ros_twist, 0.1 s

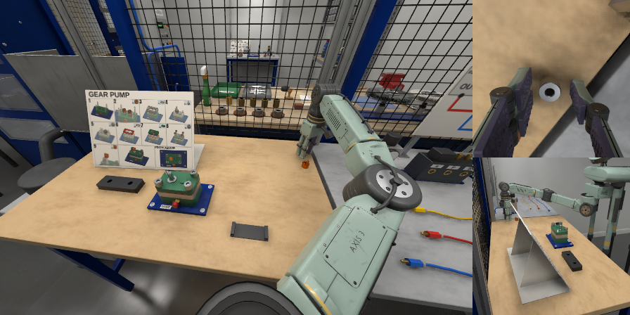R 845 -183 875, 0 0 -100, 58 -82 0, 40. Base. Camera 240 16 1294, 76 14 -63, 18 -98 0

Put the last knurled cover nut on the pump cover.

twist: {linear: {x: -0.005, y: 0.002, z: 0.003}, angular: {x: 0.00, y: 0.00, z: 0.00}}
gripper: {position: 0.030}
cmd_vel: {linear: {x: 0.000, y: 0.000}, angular: {z: 0.00}}
